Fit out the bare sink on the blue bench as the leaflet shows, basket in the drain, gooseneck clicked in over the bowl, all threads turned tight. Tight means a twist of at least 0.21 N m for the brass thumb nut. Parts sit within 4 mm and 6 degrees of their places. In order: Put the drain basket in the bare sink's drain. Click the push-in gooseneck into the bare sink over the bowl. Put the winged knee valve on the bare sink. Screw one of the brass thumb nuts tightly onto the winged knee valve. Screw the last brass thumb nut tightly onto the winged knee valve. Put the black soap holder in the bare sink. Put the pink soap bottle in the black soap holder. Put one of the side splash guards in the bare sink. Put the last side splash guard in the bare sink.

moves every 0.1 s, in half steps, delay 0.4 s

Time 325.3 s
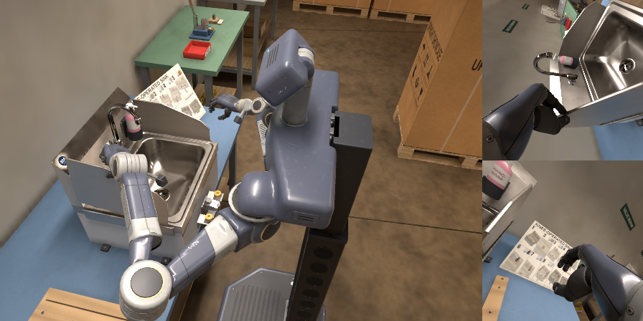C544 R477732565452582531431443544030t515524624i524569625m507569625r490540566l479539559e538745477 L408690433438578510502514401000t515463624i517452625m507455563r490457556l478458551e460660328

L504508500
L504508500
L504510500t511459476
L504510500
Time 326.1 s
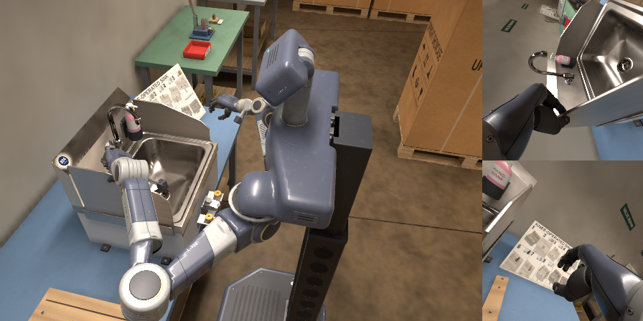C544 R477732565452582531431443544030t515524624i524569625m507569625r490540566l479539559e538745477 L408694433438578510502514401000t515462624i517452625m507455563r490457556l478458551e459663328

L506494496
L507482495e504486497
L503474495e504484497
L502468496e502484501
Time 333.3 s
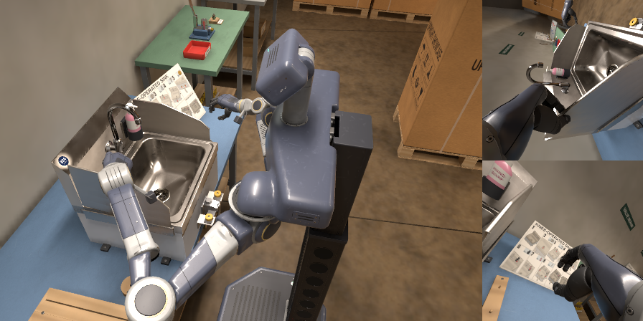C544 R477732565452582531431443544030t515524624i524569625m507569625r490540566l479539559e538744477 L409694431441578522479511403000t517461624i517451625m507455563r490457556l478458551e461670325

L512504497
L512508499
L509510500
L505512498
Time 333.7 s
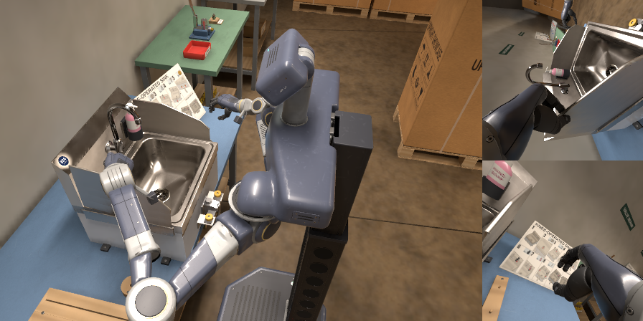C544 R477732565452582531431443544030t515524624i524569625m507569625r490540566l479539559e538744477 L410695431441578522479511403000t516461624i517450625m507455563r490457556l478458551e462671325

L503514499
L502512501
L500510504498500499500
L497508505499500497500
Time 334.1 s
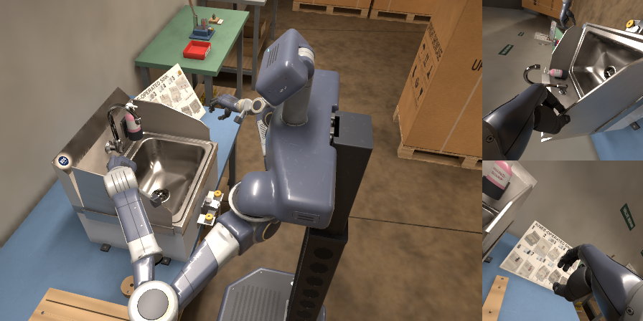C544 R477732565452582531431443544030t515524624i524569625m507569625r490540566l479539559e538744477 L412697430441578522479511403000t516461624i517450625m507455563r490457556l478458551e463672324

L496506505499500497500
L496508505499500497500e492498507
L497508505499500497500e493500505
L497508505e492502507
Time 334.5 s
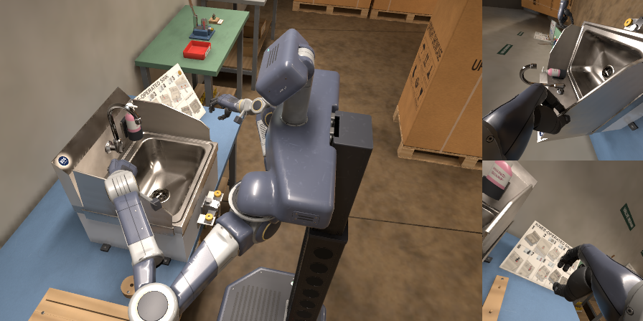C544 R477732565452582531431443544030t515524624i524569625m507569625r490540566l479539559e538744477 L411701431441578521479511403000t516461624i517450625m507455563r490457556l478458551e462674324

L497508505499500497500e492504507
L497508505t508460476i508534479e491502509
L497508505499500497500
L497508505
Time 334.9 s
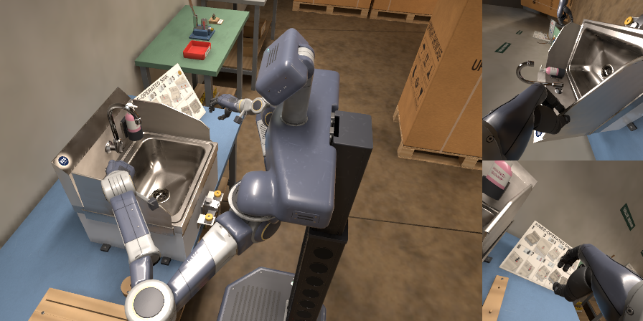C544 R477732565452582531431443544030t515524624i524569625m507569625r490540566l479539559e539744477 L409703432443579521480511403000t516461624i517450625m507455563r490457556l478458551e461674326

L498508504501500498500
L501504503
hold
hold
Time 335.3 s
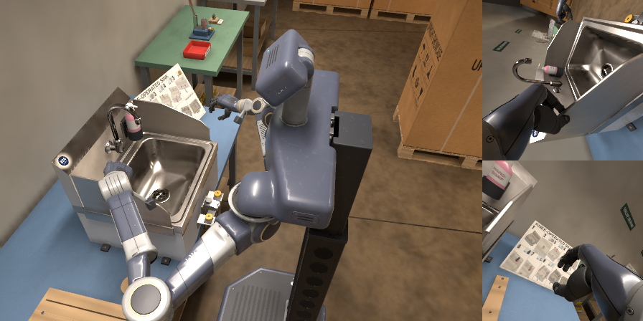C544 R477732565452582531431443544030t515524624i524569625m507569625r490540566l479539559e538745477 L407706433444580520480510403000t515461624i517450625m507455563r490457556l478458551e459675328

hold
Lt504478491i503518492
L503500499t501500500i500501500
Lt500502500i500499500
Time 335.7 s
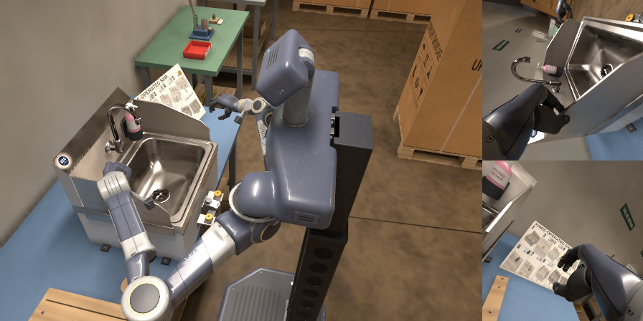C544 R478732565452582531431443544030t515524624i524569625m507569625r490540566l479539559e538745477 L406707434445581520480511403000t515461624i517450625m507455563r490457556l478458551e458675328

L503500499t500503500i499498500
Lt500503500i499497500
L503498499t501507500i499490500m500501503r500501502l500501501
Lt500512500i498484500m500500502r501504503l501503503
L503492499t500508500i499487500m500501507r500501505l501502505
L505474498m500500503r500501503l501501503
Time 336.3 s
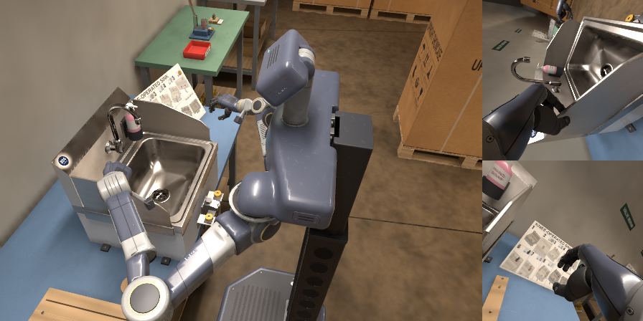C544 R477732565452582531431443544030t515524624i524569625m507569625r490540566l479539559e538745477 L407707434445581520480511403000t515464624i517448626m507455563r490457556l478458551e458676328

L507456499m499501507r500499505l500500502
L510446498r500501505l500500502e496466503
L510448498m500501504
L505468498m500500502r500500502
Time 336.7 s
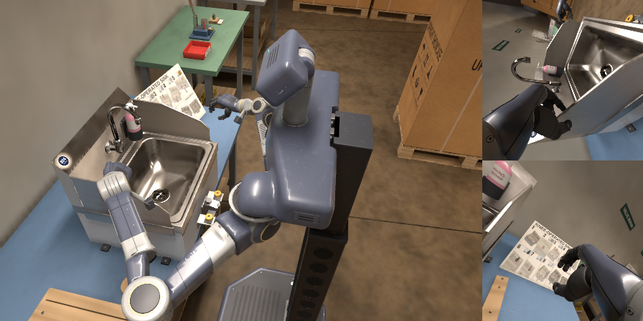C544 R477732565452582531431443544030t515524624i524569625m507569625r490540566l479539559e538745477 L407706434445581520480511403014t515474624i515435626m507455566r490460559l478461554e459675328

Lm500500502r500500501l501500502
Lr500500501
hold
Ll500500501
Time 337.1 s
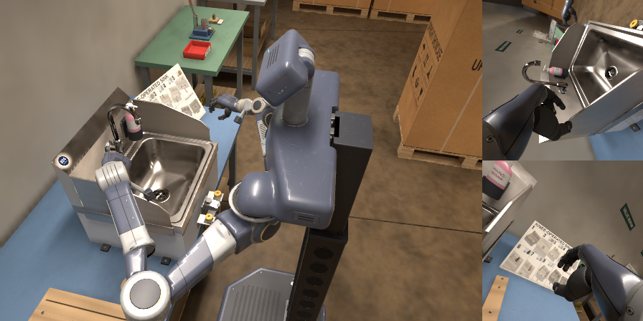C544 R477732565452582531431443544030t515524624i524569625m507569625r490540566l479539559e538745477 L408696433445581520480511403015t515474624i515432626m506457573r490460565l478461557e458669328

Ll500500501
L510494494
L522486482
L530472466
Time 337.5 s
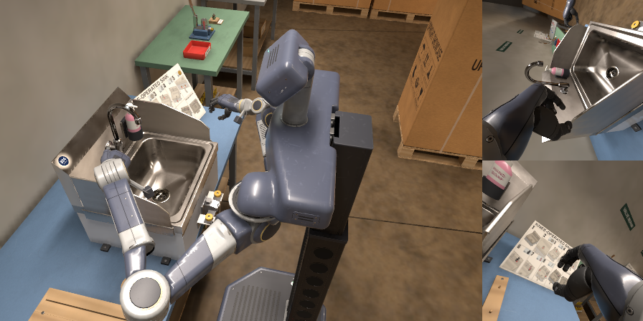C544 R477732565452582531431443544030t515524624i524569625m507569625r490540566l479539559e538745477 L408694433445581520480511403015t515474624i515432626m506457574r490460566l479461559e458669328

L532456449e537488469
L536446440e547486463
L545444440e551488463
L560452445e555494464
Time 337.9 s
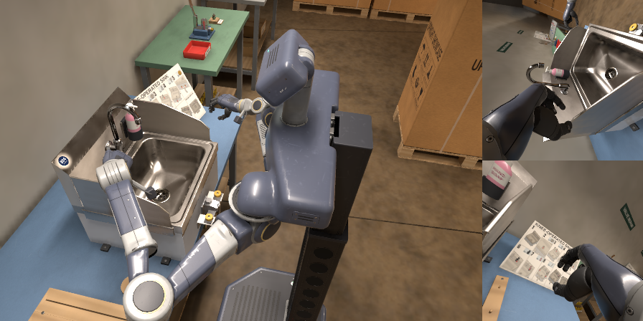C544 R477732565452582531431443544030t515524624i524569625m507569625r490540566l479539559e538745477 L411692430445581520480511403015t515474624i515432626m506457574r490460566l479461559e460669326

L578466454e562500464
L590482461e568504466
L595490469e567510472
L593494474e565516476
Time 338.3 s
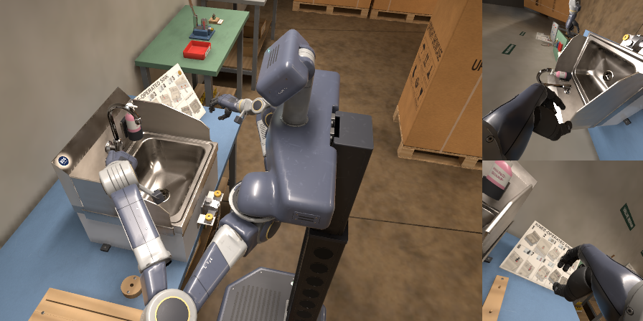C544 R477732565452582531431443544030t515524624i524569625m507569625r490540566l479539559e538745477 L419681417444580521480511403015t515474624i515432626m506457574r490460566l479461559e470667318

L584498478e561516481
L569500482e551516487
L551500487e534516494
L530500493e521508497
